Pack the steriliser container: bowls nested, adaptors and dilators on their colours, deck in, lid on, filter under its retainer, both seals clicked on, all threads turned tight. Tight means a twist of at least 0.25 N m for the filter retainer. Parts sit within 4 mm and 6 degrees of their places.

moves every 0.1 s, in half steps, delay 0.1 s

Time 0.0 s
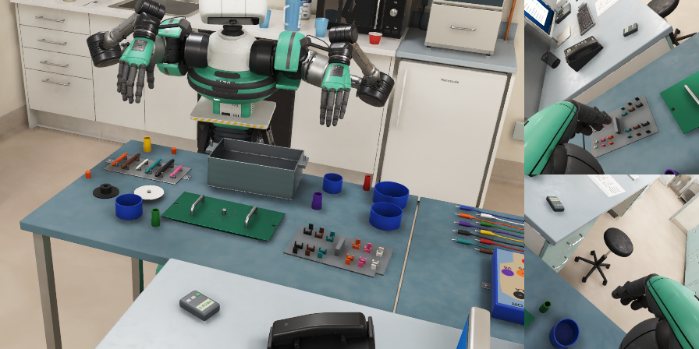C527 R432644642500600499481499402096t515488623i521606624m504606625r487607622l472604602e390640722 L556656649500600499519501598096t515512623i521394624m504394625r487393622l472396602e604660724

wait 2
R504502501501500496500
R510504502501498492500
R516508502502496488500e493504505
R521508505501496482500e491504505
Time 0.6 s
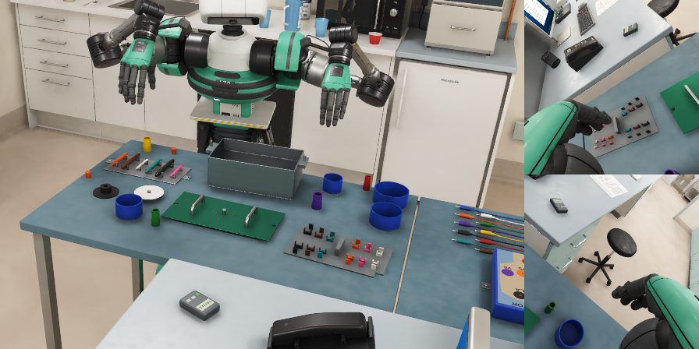C527 R435645642505600500483501402096t515488623i521606624m504606625r487607622l472604602e389641722 L556656649500600499519501598096t515512623i521394624m504394625r487393622l472396602e604660724

R527508506502494476500e489508506 L500498502
R535512509505494470500e489510506
R541510512506494464500e487510508
R546508515508494459500e484512512
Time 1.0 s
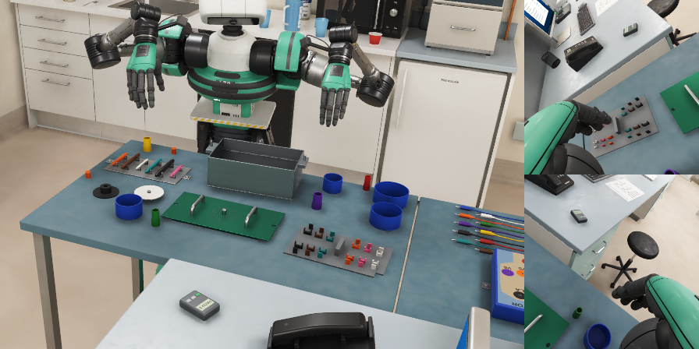C527 R443647644526597504488507401096t515488623i521606624m504606625r487607622l472604602e387643724 L556656649500600499519501598096t515512623i521394624m504394625r487393622l472396602e604660724

R550504520509494453500e479516515
R553494524512496447500e482516513
R554490531517498442500e479520515
R552476532520500436500e479518517
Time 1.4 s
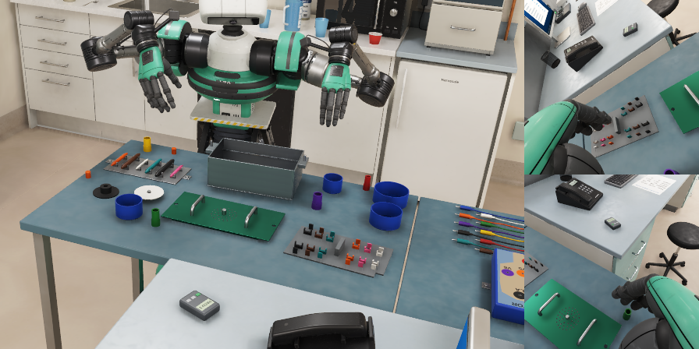C527 R455646650559579513496519402096t515488623i521606624m504606625r487607622l472604602e383646726 L556656649500600499519501598096t515512623i521394624m504394625r487393622l472396602e604660724

R549468534525500433500e477520521 L500500500
R543454535529502428500e476518523
R533444533534506424500e473522528
R520432529541508421500e476522527
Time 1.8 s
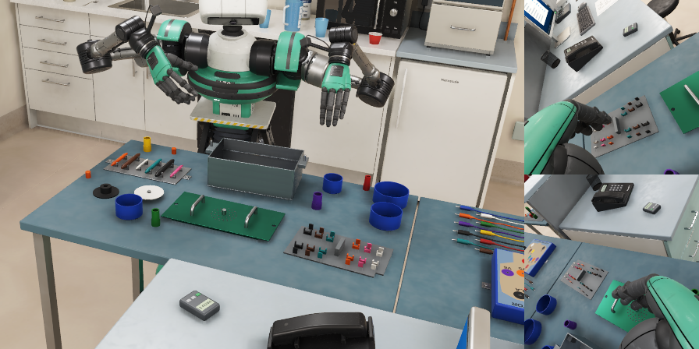C527 R466635657590535524509538408096t515488623i521606624m504606625r487607622l472604602e378650731 L556656649500600499519501598096t515512623i521394624m504394625r487393622l472396602e604660724

R505426523547510418500e475522529
R488422512554510415500e475522531
R469420501558512414500e474520534
R451426488564514415500e476520535
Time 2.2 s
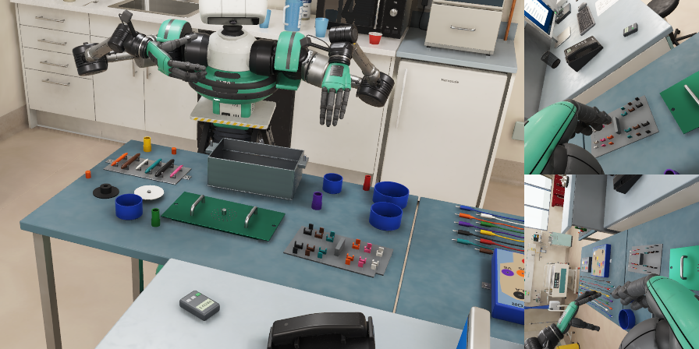C527 R464616660593468517533558425096t515488623i521606624m504606625r487607622l472604602e372654738 L556656649500600499519501598096t515512623i521394624m504394625r487393622l472396602e604660724

R433438475570514414500e476518537
R416454465574514412500e478518537
R406476455578514413500e477516541
R397500448580514415500e479512541
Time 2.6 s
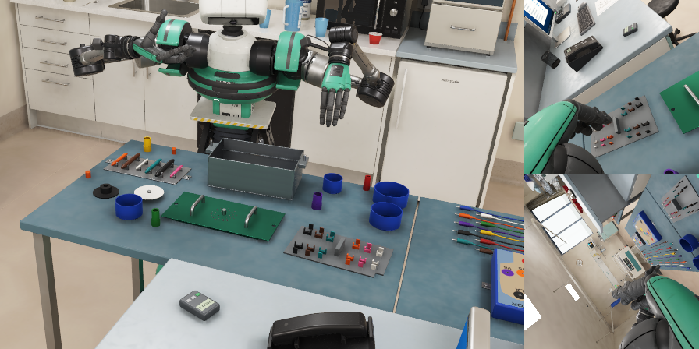C527 R446604652555420476566559454096t515488623i521606624m504606625r487607622l472604602e367658746 L556656649500600499519501598096t515512623i521394624m504394625r487393622l472396602e604660724

R395530445584514416500e482514540
R397554448586514416500e484512540
R402580454586514418500
R410602466587514422500
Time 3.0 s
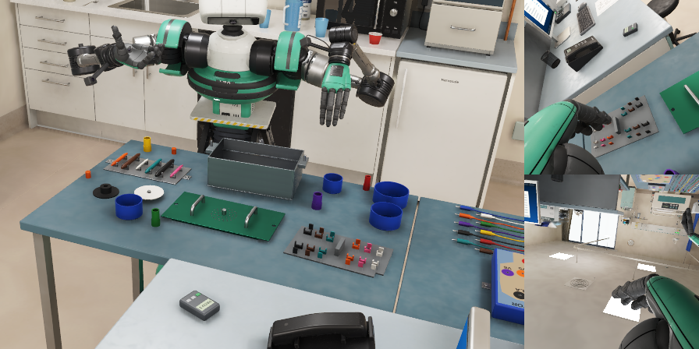C527 R422615638502435424592531475096t515488623i521606624m504606625r487607622l472604602e364660754 L556656649500600499519501598096t515512623i521394624m504394625r487393622l472396602e604660724

R424622480589514425500
R439634499586514426500e488502541
R445634516586518426500e490506539
R440606533584524426500e490496539
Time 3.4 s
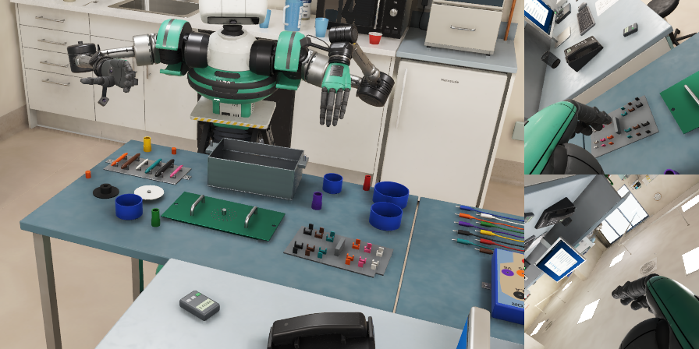C527 R406646636473502404596493473096t515488623i521606624m504606625r487607622l472604602e361660763 L556656649500600499519501598096t515512623i521394624m504394625r487393622l472396602e604660724

R434562546576534429500
R437534555565540435500
R446518562558540440500
R455514568553540443500
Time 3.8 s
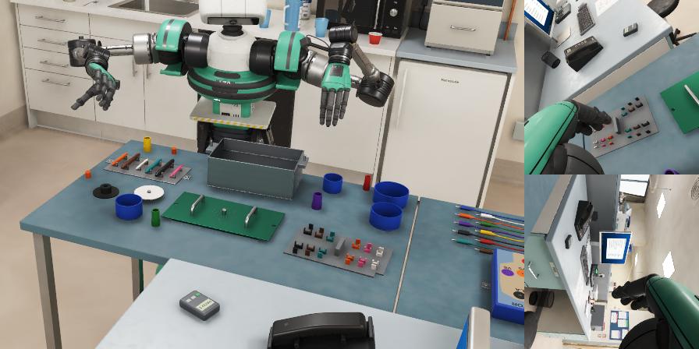C527 R393658648466561429575471440096t515488623i521606624m504606625r487607622l472604602e359657771 L556656649500600499519501598096t515512623i521394624m504394625r487393622l472396602e604660724

R465510571548540449500
R473508573546538454500e499492520
R481504572543536460500
R487504569538534465500
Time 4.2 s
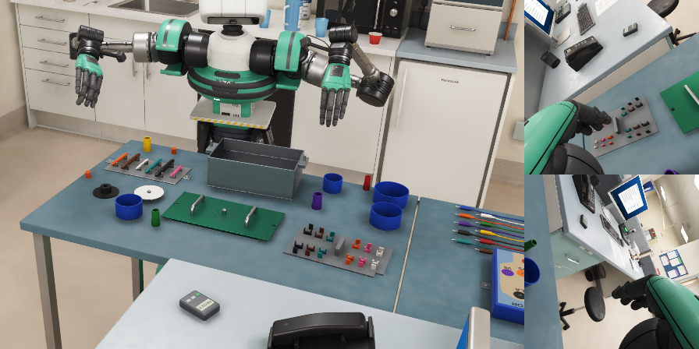C527 R387661665478590463544475414096t515488623i521606624m504606625r487607622l472604602e359654776 L556656649500600499519501598096t515512623i521394624m504394625r487393622l472396602e604660724

R490498565533532471500
R493496560530528474500
R496496554528526478500
R497496546523522483500
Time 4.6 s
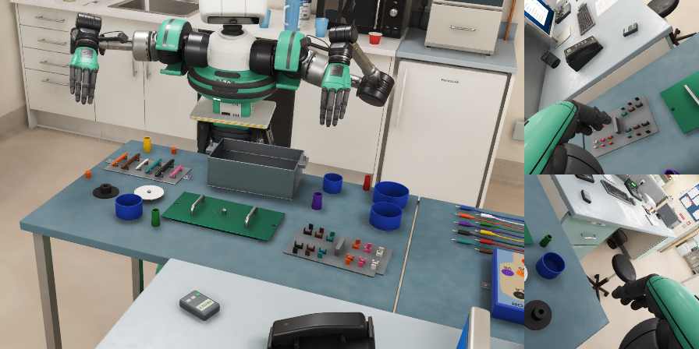C527 R386661679492599487519489403096t515488623i521606624m504606625r487607622l472604602e358651781 L556656649500600499519501598096t515512623i521394624m504394625r487393622l472396602e604660724

R498496540518518487500
R499496532514514490500
R501496522511510494500
R500498512507506495500
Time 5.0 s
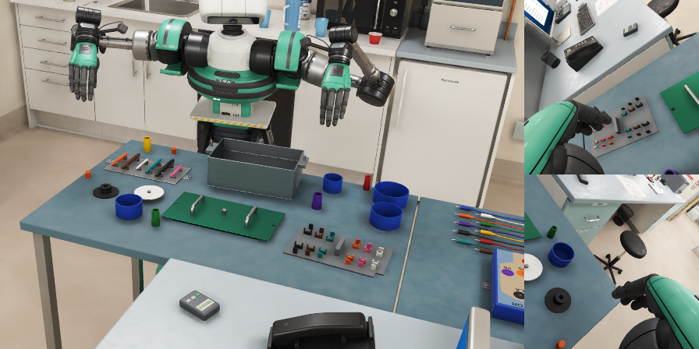C527 R386661687499600499508499400096t515488623i521606624m504606625r487607622l472604602e358650783 L556656649500600499519501598096t515512623i521394624m504394625r487393622l472396602e604660724

R499500504
hold
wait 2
Lr500504501
Li501500500m501500500r500524499l501512505
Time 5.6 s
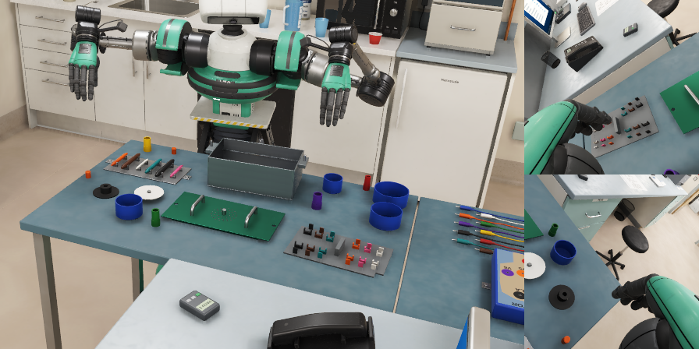C527 R386661687500600500507500400096t515488623i521606624m504606625r487607622l472604602e358650783 L556656649500600499519501598096t515512623i521394624m504394625r488394622l472396602e604660724

Li502500500m502500500r501557481l504543504
Li502500500r502558455l507562480
R500498502 Lr503536451l505548456
Lr501510469l502520458
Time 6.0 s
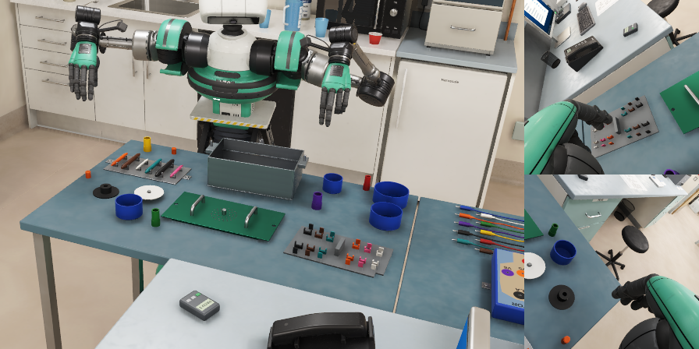C527 R386661687500600500507500400096t515488623i521606624m504606625r487607622l472604602e358650783 L556656649500600499519501598096t515512623i523394624m506394625r490460580l478460583e604660724

Ll500501477
R500500500 Lr500500495l501500494
L504504501500502500500t500496501i500507501m500504500r500499496l501499497
L516520502500510500500t500491501i500512501m500509500
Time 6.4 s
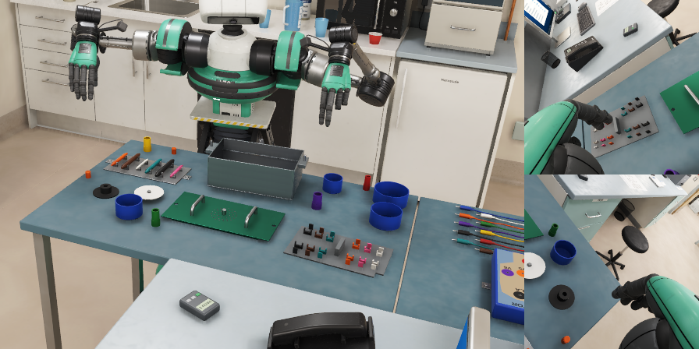C527 R386661687500600500507500400096t515488623i521606624m504606625r487607622l472604602e358650783 L556657649500600499520501598096t515511623i523397625m506395625r490460567l479462561e604660725

L530534503500516500500t500489501i501514500m500512500
L536540504500520500500t500487500i501512500m500512500e542426592
L536544504500524500500t500488500i500512500m500512500e531388598
L542548504500526500500t500488500i500513500m500512500e515398585
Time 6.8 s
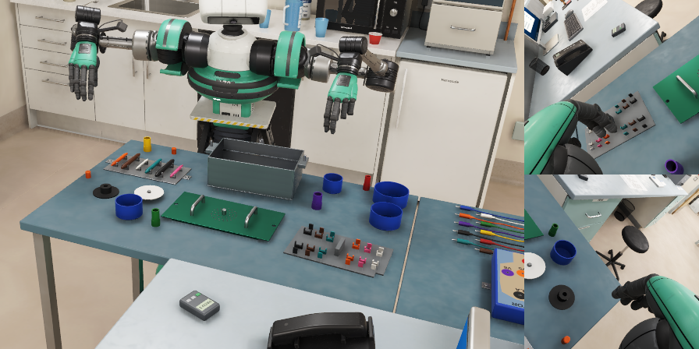C527 R386661687500600500507500400096t515488623i521606624m504606625r487607622l472604602e358650783 L563665650501600500534500594068t515496624i524414625m506410625r490460566l479461560e611646741

L554560504498530502500t500487500i500512500m500512500
L562572504498534502500t500488500i500512500m500512500
L566578504500536502500t500490500i500512500m500512500
L566578504500538502500t500491500i500505500m500512500
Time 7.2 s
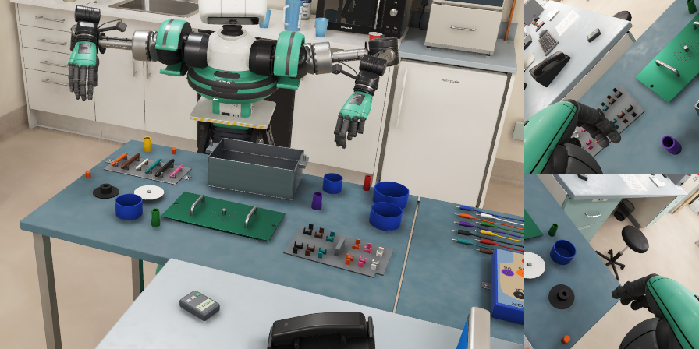C527 R386661688500600500507500400096t515488623i521606624m504606625r487607622l472604602e358650783 L575680651500600500555500583037t515481624i524431625m506426625r490460566l479461560e612637751

L564578506500538500500t500491500i500504500m500505500
L562576506500538500500t500497500i500502500m500505500
L562576506500538500500t500496500
L562574506498538500500t500493498i499504499m500505498r500500499
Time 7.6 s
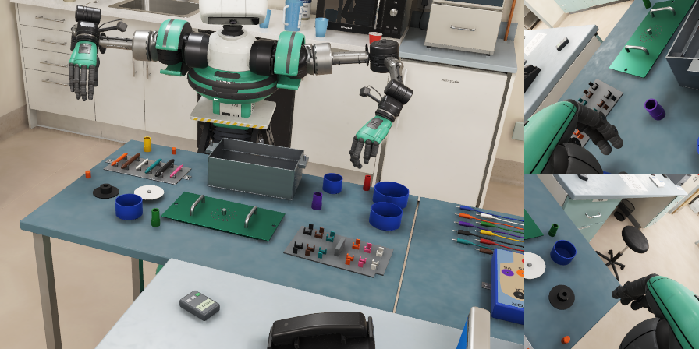C527 R386661688500600500507500400096t515488623i521606624m504606625r487607622l472604602e358650783 L589697652499600500576501565025t515474624i524435625m506434625r490460566l479461560e612642749

L558570505498536498500t500499500i500501500m500501500r501500500
L548560503500530498500t500495499i500503499m500503499r500500499
L536546504500522500500t501486496i499507498m500507498r500500497l500500498
L524530504500514500500t500501500i500498500m500499500r499500500l500501500
